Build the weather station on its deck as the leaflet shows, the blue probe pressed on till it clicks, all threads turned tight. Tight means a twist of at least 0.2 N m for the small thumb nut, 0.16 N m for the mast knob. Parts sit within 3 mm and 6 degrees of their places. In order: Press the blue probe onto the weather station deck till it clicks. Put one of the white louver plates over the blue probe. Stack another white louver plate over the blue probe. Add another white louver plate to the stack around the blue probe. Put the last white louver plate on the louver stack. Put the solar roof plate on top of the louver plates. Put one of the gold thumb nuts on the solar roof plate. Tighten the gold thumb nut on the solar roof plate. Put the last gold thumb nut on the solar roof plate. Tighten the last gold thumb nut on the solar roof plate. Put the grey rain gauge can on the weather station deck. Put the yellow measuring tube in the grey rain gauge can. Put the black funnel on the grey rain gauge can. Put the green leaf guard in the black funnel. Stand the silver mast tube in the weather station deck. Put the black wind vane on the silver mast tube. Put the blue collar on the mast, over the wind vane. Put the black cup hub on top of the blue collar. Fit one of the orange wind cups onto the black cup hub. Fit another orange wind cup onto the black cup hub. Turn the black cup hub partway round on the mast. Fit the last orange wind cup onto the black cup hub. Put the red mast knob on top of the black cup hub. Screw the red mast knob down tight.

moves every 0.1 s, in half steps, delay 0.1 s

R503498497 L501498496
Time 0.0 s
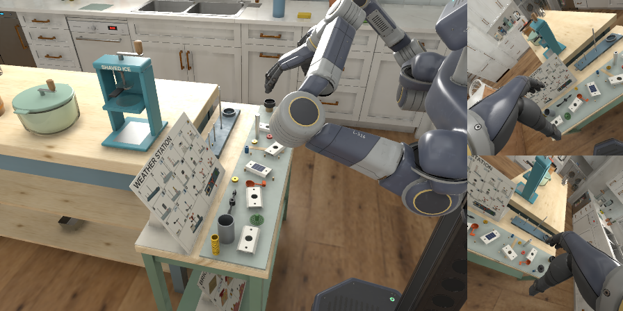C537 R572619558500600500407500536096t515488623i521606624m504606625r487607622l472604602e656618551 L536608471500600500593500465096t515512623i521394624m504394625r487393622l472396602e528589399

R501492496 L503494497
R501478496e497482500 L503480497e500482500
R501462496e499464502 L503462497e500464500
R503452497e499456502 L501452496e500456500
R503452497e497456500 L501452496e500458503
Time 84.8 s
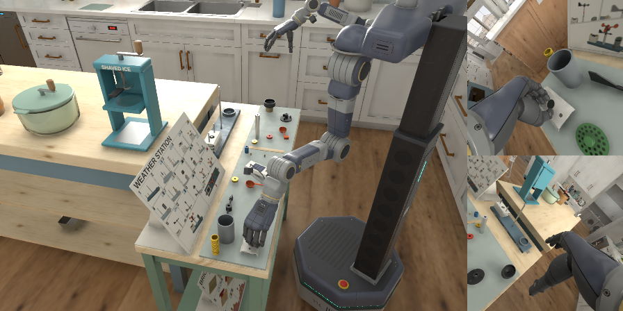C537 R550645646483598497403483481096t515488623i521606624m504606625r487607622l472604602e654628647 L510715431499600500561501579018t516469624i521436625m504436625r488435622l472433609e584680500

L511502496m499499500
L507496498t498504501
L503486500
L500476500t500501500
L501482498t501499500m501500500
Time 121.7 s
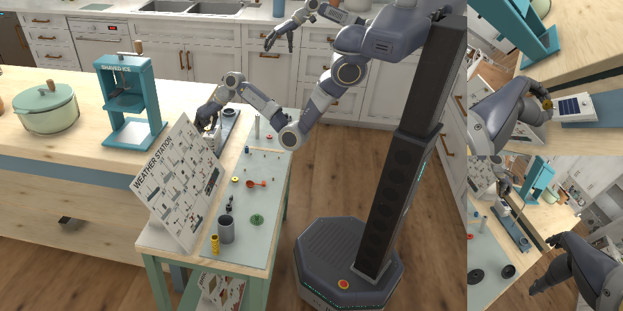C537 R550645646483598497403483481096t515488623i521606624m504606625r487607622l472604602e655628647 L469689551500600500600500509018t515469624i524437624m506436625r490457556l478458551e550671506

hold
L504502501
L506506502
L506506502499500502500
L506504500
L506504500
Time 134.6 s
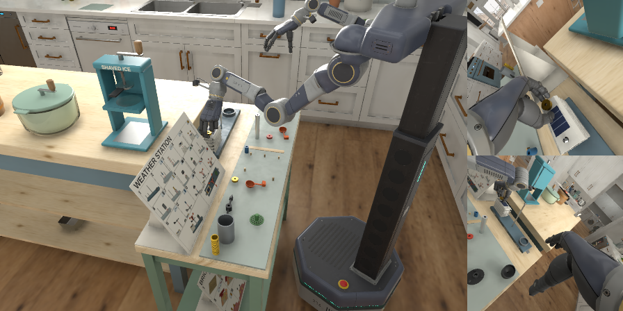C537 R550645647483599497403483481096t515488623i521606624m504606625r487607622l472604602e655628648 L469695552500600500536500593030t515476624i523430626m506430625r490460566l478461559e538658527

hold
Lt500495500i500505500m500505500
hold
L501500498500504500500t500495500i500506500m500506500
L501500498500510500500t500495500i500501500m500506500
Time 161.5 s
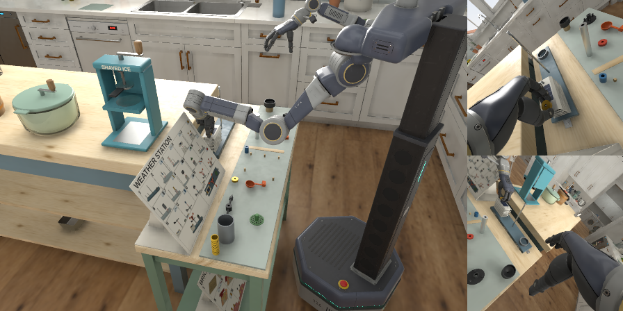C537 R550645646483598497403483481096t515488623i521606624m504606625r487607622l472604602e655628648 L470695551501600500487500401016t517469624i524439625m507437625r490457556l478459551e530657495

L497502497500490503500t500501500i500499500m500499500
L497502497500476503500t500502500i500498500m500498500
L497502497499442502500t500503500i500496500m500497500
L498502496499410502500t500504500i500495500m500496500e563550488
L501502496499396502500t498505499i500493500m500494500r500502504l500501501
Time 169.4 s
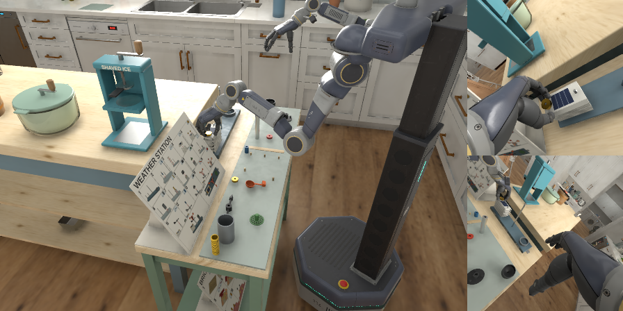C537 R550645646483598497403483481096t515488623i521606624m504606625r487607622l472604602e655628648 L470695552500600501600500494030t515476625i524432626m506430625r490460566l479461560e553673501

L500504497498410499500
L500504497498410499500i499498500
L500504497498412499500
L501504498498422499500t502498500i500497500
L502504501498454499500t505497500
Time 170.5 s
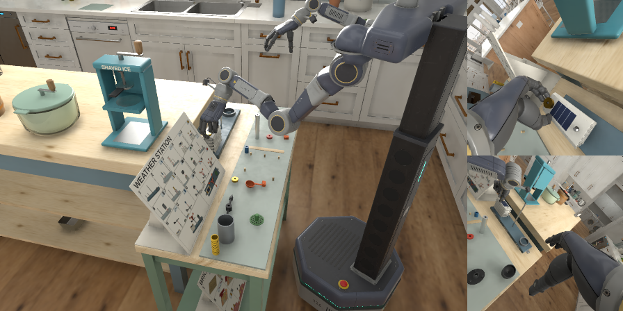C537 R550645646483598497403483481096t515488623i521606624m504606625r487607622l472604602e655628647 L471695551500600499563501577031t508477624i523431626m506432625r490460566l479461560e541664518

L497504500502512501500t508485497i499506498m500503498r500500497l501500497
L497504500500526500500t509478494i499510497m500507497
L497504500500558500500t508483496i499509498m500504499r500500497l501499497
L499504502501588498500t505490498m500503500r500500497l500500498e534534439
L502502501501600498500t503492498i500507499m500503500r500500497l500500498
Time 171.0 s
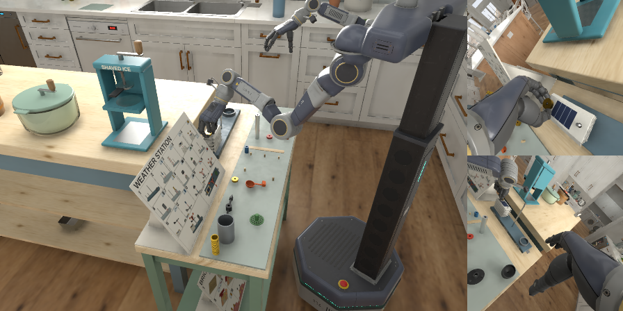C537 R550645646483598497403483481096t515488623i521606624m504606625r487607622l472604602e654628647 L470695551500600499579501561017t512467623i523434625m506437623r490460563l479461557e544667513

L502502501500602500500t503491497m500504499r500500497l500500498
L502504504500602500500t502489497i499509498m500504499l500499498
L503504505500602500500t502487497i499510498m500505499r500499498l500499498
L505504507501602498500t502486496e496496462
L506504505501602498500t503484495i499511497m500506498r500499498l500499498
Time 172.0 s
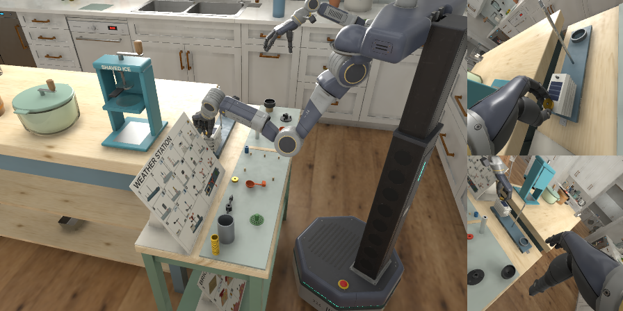C537 R550645646483599497403483481096t515488623i521606624m504606625r487607622l472604602e655628647 L469695551500600499538499407015t511467623i523435625m506439624r490459557l478458551e541666493

L511502502i499511497r500499499
hold
hold
Lt503489497i499507499m500504499
L511504502500500500500t501497500i500501500m500501500
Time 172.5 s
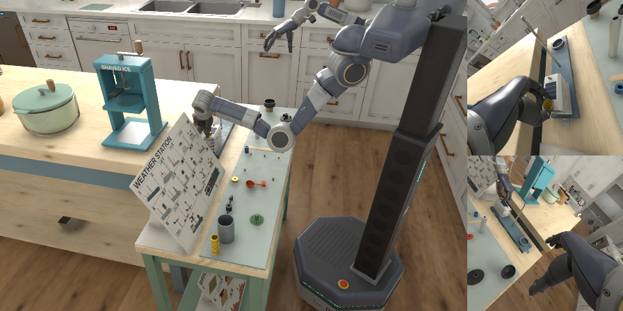C537 R549645646483599497403483481096t515488623i521606624m504606625r487607622l472604602e655628647 L469695551500600500516500401015t510467623i524435625m506439624r490457556l478458551e537663493

L511504502500492500500t500501500i500499500m500499500
L510504501498478499500t501502500i500497500m500498500
L510504501498448499500t502503500i500496500m500497500
L508504499500418500500t502505500i500494500m500496500r500501501l500500501
L506504500500404500500t504505500i500493500m501495500r500501504l500502504
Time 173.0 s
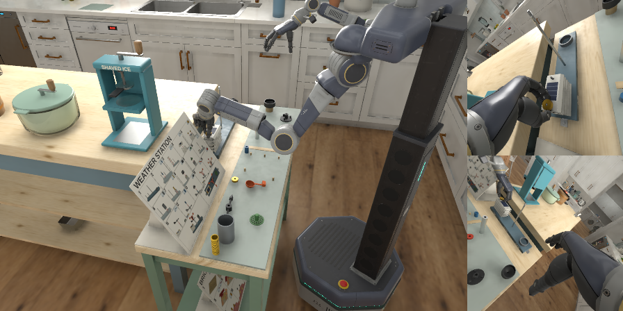C537 R550645646483599497403483481096t515488623i521606624m504606625r487607622l472604602e655628647 L469695551500600499536499407021t510471624i524434625m506436625r490457556l478458551e542666493

L503504500500400500500i500493500m501496500r500501503l501503504
L502502501500400500500t503502501i500494501m501496501r500501506l500501503
L500502500499400502500l501502503e509506529
L500504500497400500500i500497501r500500504l501502503
L501504498498400499500t501500500r500500502l501501503
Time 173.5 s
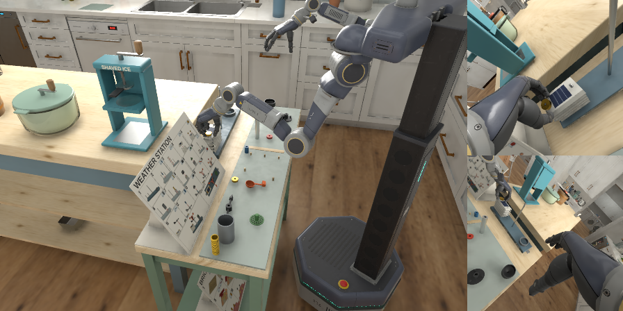C537 R550645646483598497403483481096t515488623i521606624m504606625r487607622l472604602e655628647 L470695552500600500596500472033t514476624i524427625m507429625r490459562l478460555e553673499

L501504498500400500500i500504500r500500502
L501504498498398499500r500500502
L501504498498398499500i500504500m499500501l500500501
L501502498498400499500i499504499m499502500e449450572
L500504500498400499500t506497500i499504499l500499501
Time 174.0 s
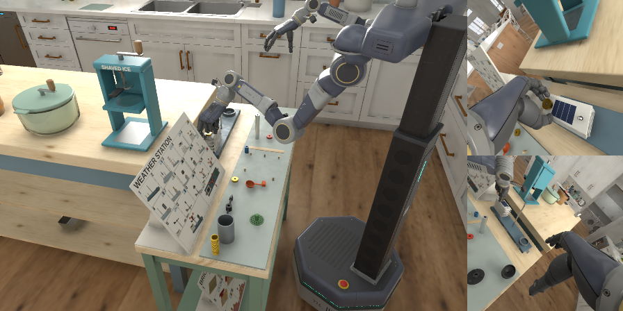C537 R550645646483598497403483481096t515488623i521606624m504606625r487607622l472604602e655628647 L470695551500600500579500562035t510478624i524428626m507428626r490459565l479462559e544667513

L497502503499406502500t510497500i500501499
L498502506499440502500t515497501
L495502503t520498501i500499500
Lt512499501
Lt508500500
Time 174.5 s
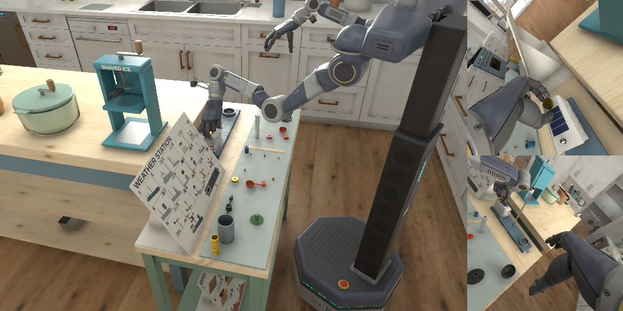C537 R550645647483598497403483481096t515488623i521606624m504606625r487607622l472604602e655628647 L470695552499600499527501596029t516474624i524431625m506430626r490459566l479461559e536656527

Lt501498501i500502501m500505500
Lt496497500i500510500
Lt494496500i500510500m500506500
L503506497498502499500t495495500i500501500m500506500
L504506498500504497500
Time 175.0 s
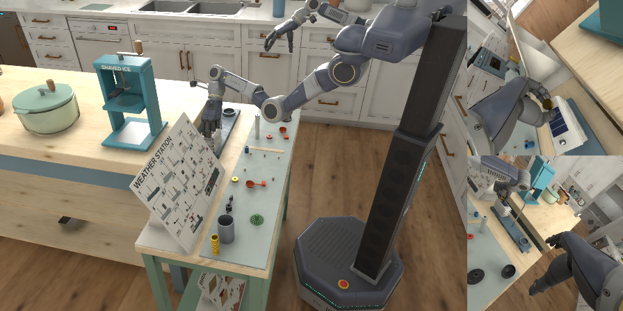C537 R550645646483598497403483481096t515488623i521606624m504606625r487607622l472604602e655628648 L470695552499600499526501596023t519473625i524435626m506435626r490459566l479461560e536656527

L504506498500512497500t498496500m500501499
L504506498500524497500t498496499i500505499m500504498
L503506497498548499500t499485495i499511497m500510496r500500498l500500498
L503506497498570499500t500476491i498517495m500515494r500500497
L504504498500578497500t501472488i497517494m500515493l501500497
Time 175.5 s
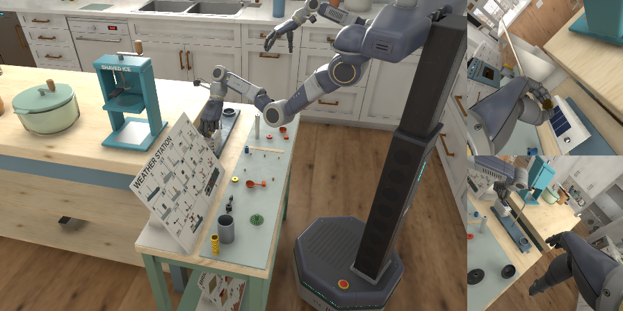C537 R550645646483598497403483481096t515488623i521606624m504606625r487607622l472604602e655628647 L470695552499600499545501589018t517469624i524435626m506438625r490459565l479461559e538660523

L503504500500580497500r500500497e531538440
L503504500500582500500r500500497l501499498
L504504501500578500500l500500498
L503504503498550499500t500473489r500500497l500500498
hold
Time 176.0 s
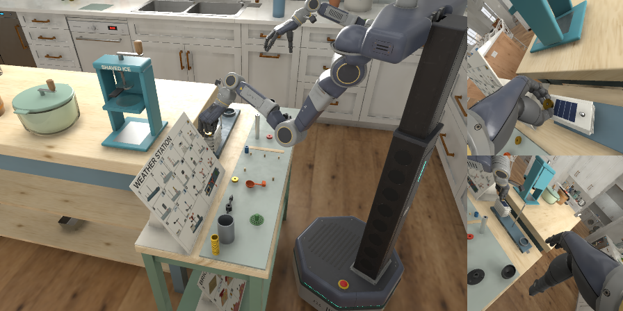C537 R550645646483598497403483481096t515488623i521606624m504606625r487607622l472604602e655628648 L470695551499600500592501538016t518468624i523435625m507439625r490459561l479460555e548670508

Lr500499497l500499498
hold
L505504504501506498500
L505504504501520498500r499499498l500499498
L505504504498536499500
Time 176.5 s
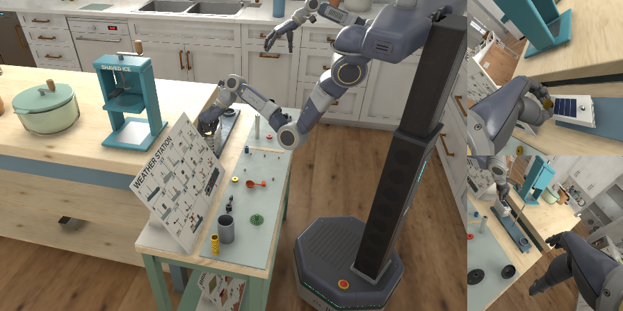C537 R550645646483599497403483481096t515488623i521606624m504606625r487607622l472604602e654628648 L470695551499600500596501529016t518468624i523435625m507439625r490459557l479459553e549671506

L505504504498544499500
L505504504501542498500
L505504504501526498500
hold
L505502504498506499500
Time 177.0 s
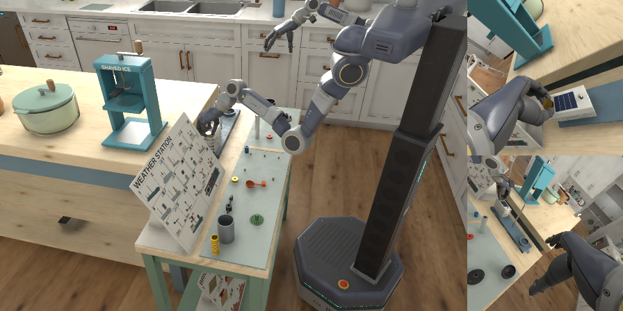C537 R550645646483599497403483481096t515488623i521606624m504606625r487607622l472604602e655628648 L469695551499600500600501501016t519468624i523435625m507439625r490458556l478458551e552673502

hold
hold
L506504505501520498500t498473489m499513494r500499500
L507504504501536498500
L506504502498544499500
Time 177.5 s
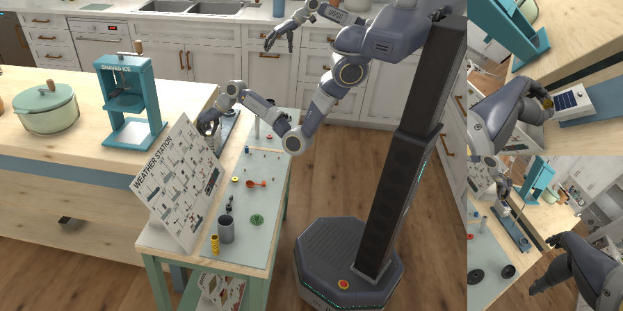C537 R550645646483599497403483481096t515488623i521606624m504606625r487607622l472604602e655628648 L469695551499600500600501492016t518468624i523435625m506439625r490458556l478458551e552673502

L505502504498542499500e497498482
L507502504498528499500
hold
hold
hold
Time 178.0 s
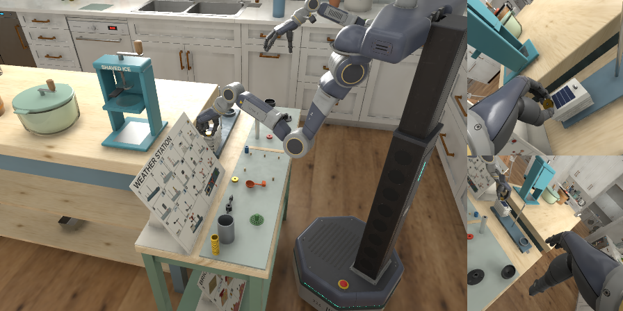C537 R550645646483599497403483481096t515488623i521606624m504606625r487607622l472604602e655628648 L469695551499600499595501470016t518468624i523435625m506439625r490457556l478458551e553673498

L507504504501520498500
L507504504501538498500
L507502504500544497500t497474489i499516495
L507502504498542499500
L507502504498528499500
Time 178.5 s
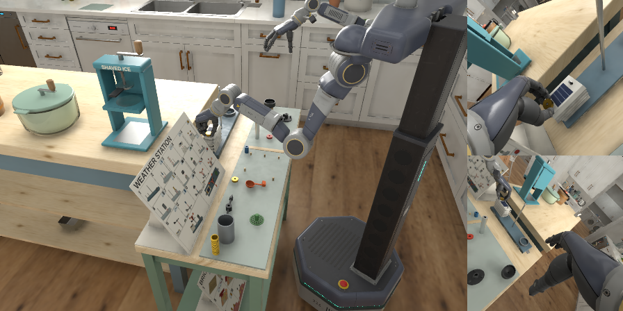C537 R550645646483599497403483481096t515488623i521606624m504606625r487607622l472604602e655628648 L469695551500600500585500448015t518468624i524435625m506439625r490457556l478458551e552673497

hold
hold
L507502504500522500500
L507502504498540499500
L507502504500544497500t495474489
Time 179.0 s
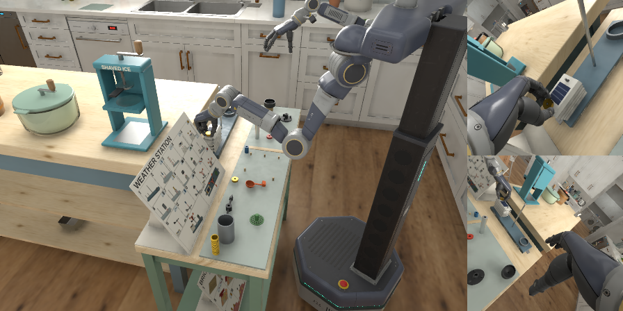C537 R550645646483599497403483481096t515488623i521606624m504606625r487607622l472604602e655628648 L469695551499600500576501435015t519467624i525436625m506440625r490457556l478458551e551672495

L509502505500542497500
L509502505500530500500
Lt494474489m500511495
hold
hold
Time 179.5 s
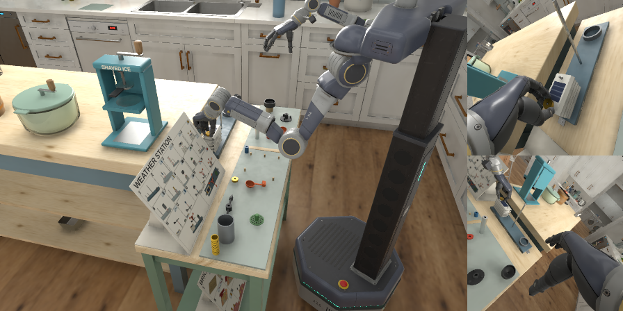C537 R550645646483599497403483481096t515488623i521606624m504606625r487607622l472604602e655628648 L469695551499600500559501420014t520468624i525436625m506440625r490457556l478458551e547670494

L510502504500522497500
L509502505500538497500
L509504505498546499500
L512502505498544499500t492474489
L512502505498530499500
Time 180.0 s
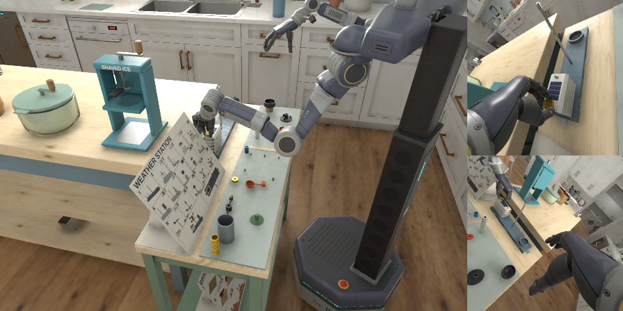C537 R550645646483599497403483481096t515488623i521606624m504606625r487607622l472604602e655628648 L469695551499600500539500408014t520467624i525436625m506441625r490457556l478458551e543667493

hold
hold
L512504505498522499500e483486496
L510504504498540499500
L510504504500546497500
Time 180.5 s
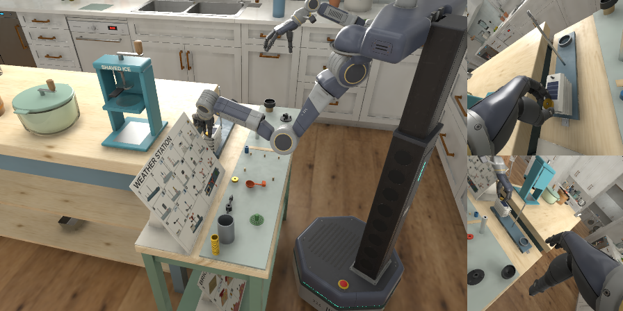C537 R550645646483599497403483481096t515488623i521606624m504606625r487607622l472604602e655628648 L469695551499600500524500403014t519468624i525436625m505441625r490457556l478458551e539665492

L513504503500544497500t492474489
L513502503498530499500
hold
Lt489474489m500509496
hold
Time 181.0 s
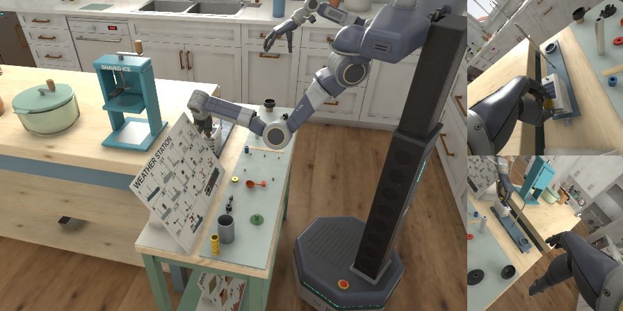C537 R549645646483599497403483481096t515488623i521606624m504606625r487607622l472604602e655628648 L468695551500600500502500400014t521468624i525436625m505442625r490457556l478458551e533660493

Lt494481493i498512496m500507497
Lt497493498i499504499m501502499
L511504502498502499500t500501500i500499500m501499500
L511504502498494499500t500502500i500498500m501498500
L513504500498482499500t499503500i500496500m501496500
L513504500500458500500t499504500i500495500m501495500
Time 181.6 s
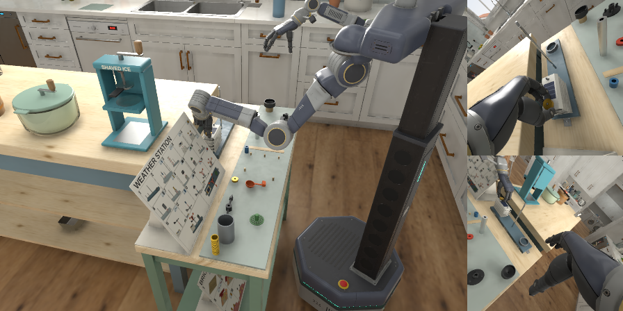C537 R550645646483599497403483481096t515488623i521606624m504606625r487607622l472604602e655628647 L469695551500600499507500400018t521470624i525435625m504440625r490457556l478458551e534660492

L511502502500438500500t497506500i500493500m501490500r500501502l500501504
L509502502500428500500t496504500i499492501m501490500r500502506l500501503
L506502502500424500500t496502500i499493501m502492500r500501504l501502506
L504502501500424500500m502496500l500500503
L502502501500430500500m501501500r500500502l500500503
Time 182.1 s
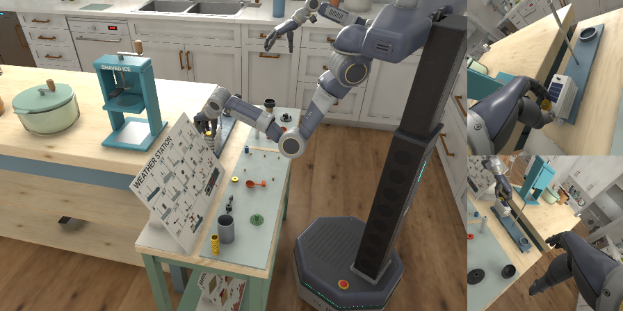C537 R550645646483598497403483481096t515488623i521606624m504606625r487607622l472604602e655628648 L470695551500600500563500422033t517476624i524428625m506428625r490459561l478460556e546669493

L498502499499456502500t499500500m500503500
L500502497499484502500r500500502
Lr500500502l501500501
Li500499500r500500502
L501502498t500497500i500503500m500503500r500501503l501501502
Lt500490500i500512500m500510500
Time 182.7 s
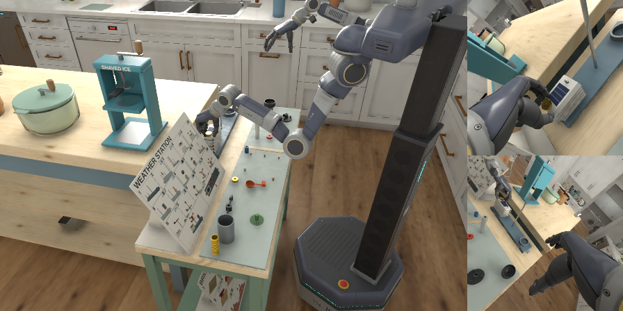C537 R550645646483598497403483481096t515488623i521606624m504606625r487607622l472604602e655628648 L470695551499600500582501442033t515476624i524426625m507430625r490459564l478460558e551672496

hold
L503504497498502499500t500497500i500511500m500499500
L504504498498506499500t499500500i500503500m499501499
L503504497498516499500t500490497i499505498m499508497r500500499l500500499
L503504497498528499500t502479492i498510496m499514495r500500497l500500497
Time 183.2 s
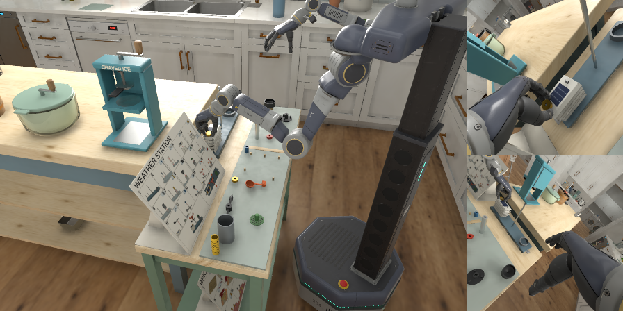C537 R550645646483598497403483481096t515488623i521606624m504606625r487607622l472604602e655628648 L470695552499600500581500441020t515470625i524436626m507433626r490460566l479461560e551672496

L503504497500536500500t503472488i498514494m499516493l501500497e481488486
L503502497501540498500t501473489i498514495r500500497
L504502498498540499500m500514494r500500497l501499497
L503502500500534500500t497474489i498515495
L504502498500522500500r500500497l500500498
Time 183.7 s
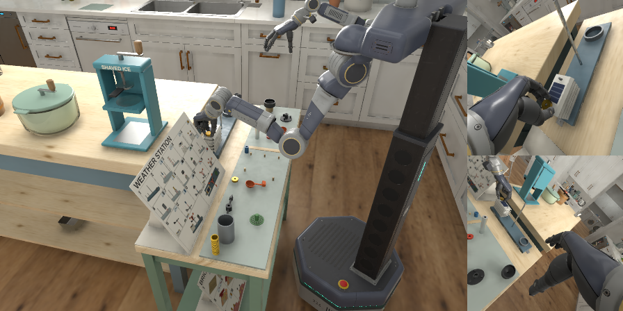C537 R550645646483599497403483481096t515488623i521606624m504606625r487607622l472604602e655628647 L470695551500600500559500419015t520467624i524437625m505437625r490460562l479461556e547669493

Lt495474489m500513495r500499497l500500498
hold
Lt493475489r500499498l500499498
Lt495481493i498510497m501510496
Lt498494498i499503499m501504499r500501500l501500500
L503502500498498499500t500501500i500499500m500499500r500500501l500501501
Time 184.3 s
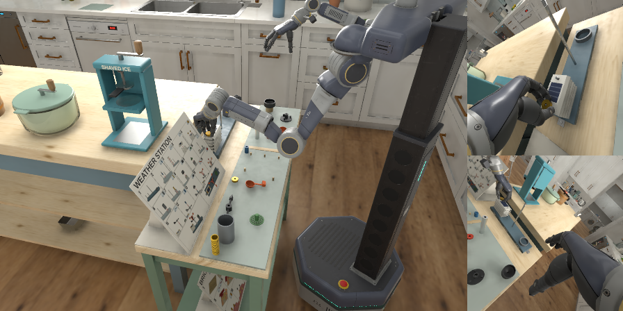C537 R550645646483598497403483481096t515488623i521606624m504606625r487607622l472604602e655628647 L470695551499600500552500415014t521467623i525438625m505437625r490459558l479460552e545669492

L503502500498490499500t500502500i500498500m500498500r500500501
L504502498500480500500t500503500i500497500m500497500
L504502498500466500500t500504500i500495500m500496500
L503502500500452500500t497506500i499494500m501495500r500500502l500500503
L503502500500444500500t496505500i499494500m501495500
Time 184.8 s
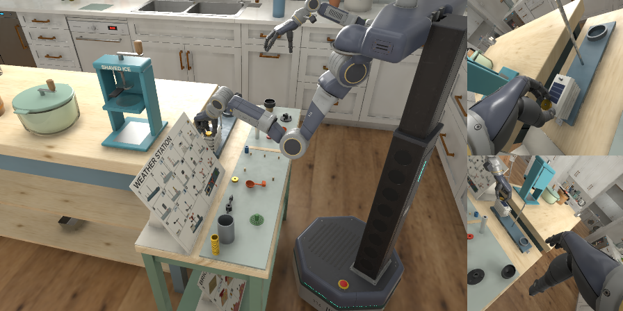C537 R550645646483598497403483481096t515488623i521606624m504606625r487607622l472604602e655628647 L470695551500600500568500427023t521471624i525434625m505433625r490459559l478461553e548670493

L501502498500448500500t495504501i499495501m502495501r500499504
L501502498500468500500i499496501r500500504l501500502
Lr500499503
Lr500500502l500500502
L501502498498500499500r500500502l500500502
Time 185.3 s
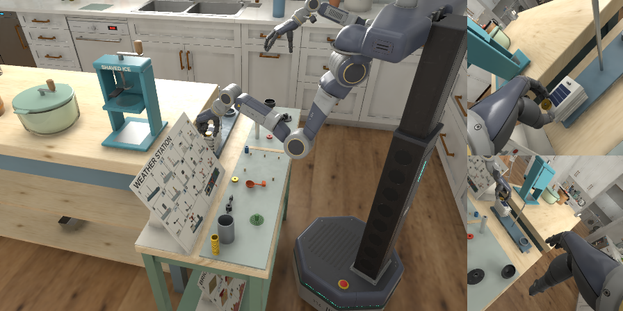C537 R550645646483598497403483481096t515488623i521606624m504606625r487607622l472604602e655628647 L470695552500600500587501451032t515476625i523429625m507429625r490459564l479461557e552673496

hold
Li501499501r500501501
Lt500495500i501502501m500503501
Lt500494500i501511500m499512500
L501504498i500507500
L501504498498502499500t500495500i500508499m500503499
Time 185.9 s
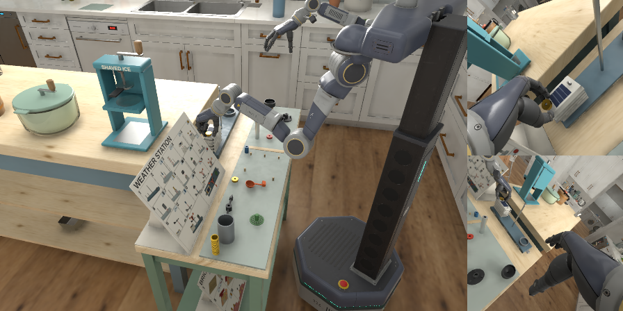C537 R550645646483598497403483481096t515488623i521606624m504606625r487607622l472604602e655628647 L470695551500600500587500451026t515473625i524431626m507432626r490460566l479461559e552673496

L504504498498506499500t499496500i500504500m500500499
L505504497500516500500t500494498i499505499m500505498
L503504497500528500500t501481493i498511496m499514495r500500498l500500498
L503504497498536499500t503469485i497518492m499521491r500500497
L503504497498540499500t503465483i497520492m499521490l501499497
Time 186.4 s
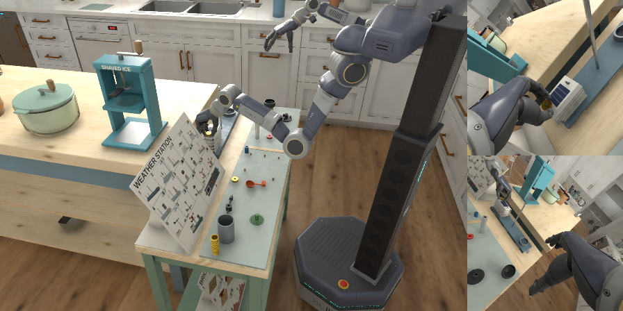C537 R550645646483598497403483481096t515488623i521606624m504606625r487607622l472604602e655628647 L470695552499600500581501442017t516468624i524438626m506435626r490460565l478461559e551672496

L503502497501538498500r500500497
L505502497501534498500m499519491r500500497l501499498
L505502497498522499500t498466483i496520492l500500498
Lt497468484i495517493r500500497l500500498
Lt496470486m500518492l500500498
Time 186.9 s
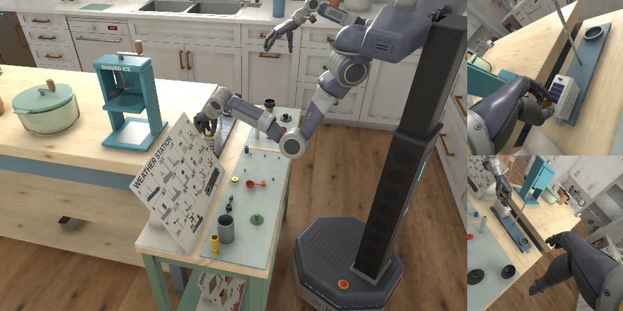C537 R550645646483599497403483481096t515488623i521606624m504606625r487607622l472604602e655628647 L470695552500600500561500421012t521466623i525441625m505438625r491460561l479460555e547670494

Lt496472487i496515494m501517493r499499497l500499498
L501502496500504500500t496473488m502516493l500499498
L501502496500518500500t496474489i498515495m502516493e484490491
L501502496498534499500t494475489i497514495m500515493r500499499l500499499
L503502497498542499500t493476490i497513495m500515494
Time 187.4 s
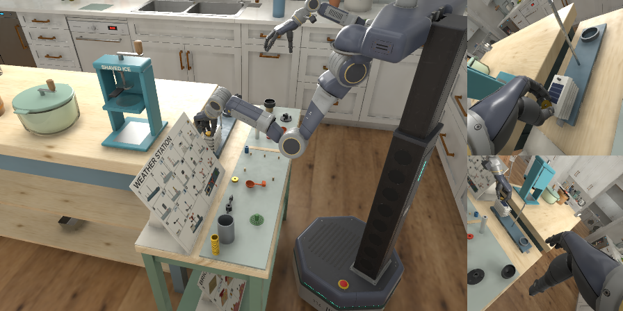C537 R550645646483598497403483481096t515488623i521606624m504606625r487607622l472604602e655628647 L470695552499600500556501417013t520466623i524440625m506437625r490459557l478459552e546669493

L503502497498542499500t491477490i498512495m500514494r500499499l500500499
L501502496500528500500t490478491r500499499
Lt488476490i498513495m501514494r500498499
Lt488473488i497513495m501516493
Lt488472487i497514495m501517492
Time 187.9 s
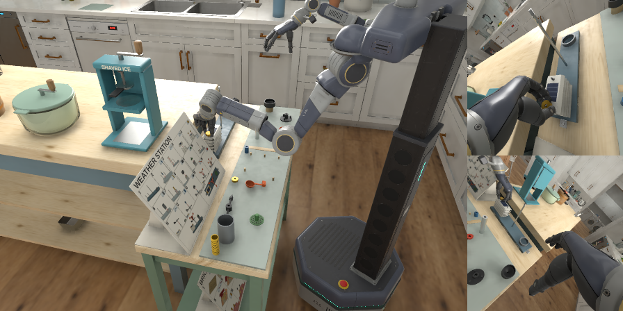C537 R550645646483598497403483481096t515488623i521606624m504606625r487607622l472604602e655628647 L470695552499600500534500406012t523466623i525441625m505438625r490457556l478458551e541666492

Lt495479492i498510496m500513494
Lt498493498i500501500m499505499
L495502493498502499500t503501500i501496501m499500500
Lt502503500i501494501m499498500
L498496493500500500500t501504500i500494500m499497500
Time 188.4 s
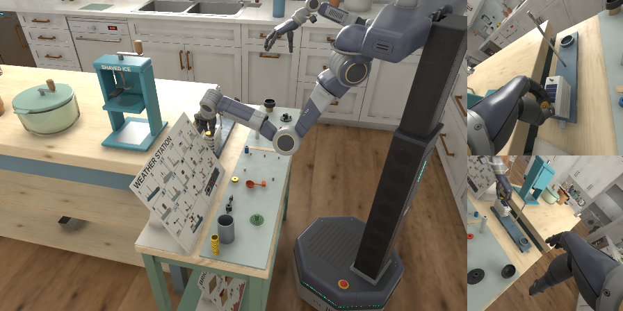C537 R550645647483598497403483481096t515488623i521606624m504606625r487607622l472604602e655628648 L471695552500600500532500405012t522466623i524443624m505436625r490457556l478458551e541666492

L506474484500496500500t500505500i500495500m499496500
L512446474500494500500t496510501i500490501m500491500r500501502l500501504
L525432453500488500500t494509501i500490501m501493499r500502506l500501503
L539438436500482500500t494506501i499493501m502496500r500502504l501502506
L547470424500480500500t496503500i499498500m501501500r500502506l501501503
